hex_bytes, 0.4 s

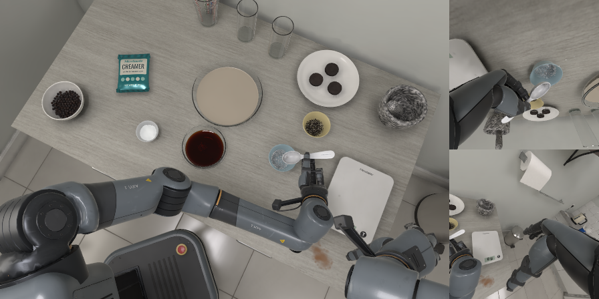R 276 647 -17, 0 100 0, 95 0 32, 96, tips 17 -13 122, 29 106 123, 6 107 125, -18 107 121. L 218 954 208, 5 12 99, -27 -96 13, 0, tips 17 -40 123, 24 -56 124, 6 -54 123, -14 -43 57. Camera 1053, -1 97 24, 100 1 0

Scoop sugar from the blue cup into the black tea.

8018008008008008000008008008008008008008008008008008008008258297A4A006405B0FFF800800800800800800800800800800800800
